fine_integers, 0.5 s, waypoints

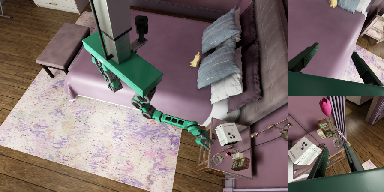R 153 -807 294, 13 -80 -59, -99 -16 0, 45. L 205 352 249, 64 -52 -57, -65 -76 -3, 104. Base. Camera -442 -641 1648, 36 34 -87, 70 -72 0
15316,-80732,29350,18119,-15389,9184,4500,20469,35216,24919,23895,-9051,12633,10400,0,0,0

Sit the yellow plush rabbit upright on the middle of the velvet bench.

11324,-67433,31556,21163,-17942,5316,4500,20471,35191,24913,23883,-9046,12634,10400,-6,15,-1
